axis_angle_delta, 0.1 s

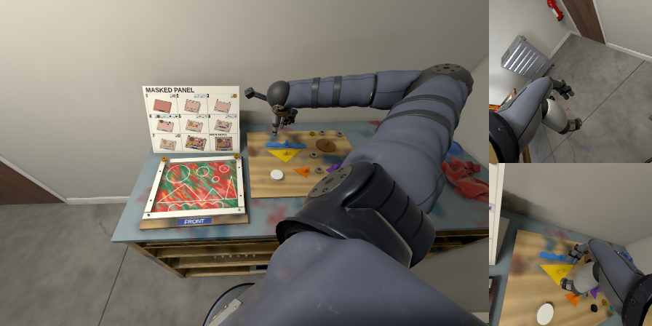R 399 -550 1058, 0 -1 -100, 29 -96 1, 38, tips 15 20 124, 24 74 126, 7 73 125, -10 40 66, -21 39 60. L 541 403 1184, -7 -3 -100, -85 -52 8, 52, tips 15 -13 124, 24 -80 125, 6 -80 125, -10 -40 66, -21 -40 59. Base. Head -46 49. Camera 104 -57 1497, 46 -47 -75, -72 -69 0

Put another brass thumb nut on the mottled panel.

right position: -5.4 -3.2 -0.5; rotation: 0.07 0.05 -1.00 6.0; gripper: 3.8; thumb: 0.0 -0.1 0.0; middle: 0.0 0.0 0.0; ring: 0.0 0.0 0.0; little: 0.0 0.0 0.0
left position: 0.0 0.0 0.0; gripper: 5.2; thumb: 0.0 0.0 0.0; index: 0.0 0.0 0.0; ring: 0.0 0.0 0.0; little: 0.0 0.0 0.0
head: 0.1 0.0
